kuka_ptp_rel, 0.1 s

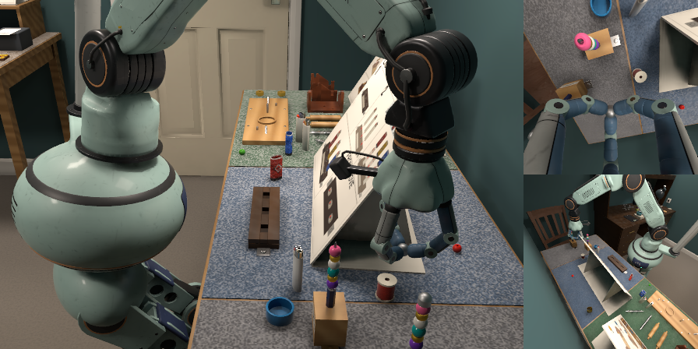R joints 63 36 83 10 57 -90, 252 -509 140, 0 0 -100, 93 38 0, 10, tips 0 -13 132, 11 6 131, -11 6 132. Torso joints 248. Base. Camera -106 -951 548, 30 83 -47, 94 -34 0

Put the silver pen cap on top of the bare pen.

PTP_REL {A1 0.38, A2 -0.82, A3 0.59, A4 0.07, A5 0.22, A6 -4.45}
GRIP(0.0)
